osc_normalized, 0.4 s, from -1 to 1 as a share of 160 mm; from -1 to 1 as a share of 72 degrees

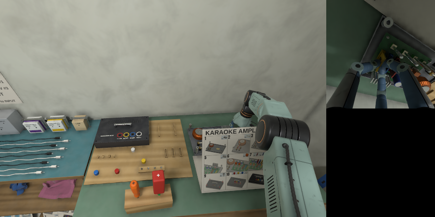R 641 -216 56, 0 7 -100, -6 100 7, 0, tips 0 -7 145, 5 6 145, -4 6 145. Base. Camera 53 209 762, 76 -1 -66, -2 -100 0

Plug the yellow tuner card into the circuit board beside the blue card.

[0.006, 0.004, 0.014, 0.000, 0.000, 0.000, 0.53, 0.000, -0.040, 0.043, 0.040, 0.029, 0.067, -0.033, 0.024, 0.066, 0.000, 0.000, 0.000]
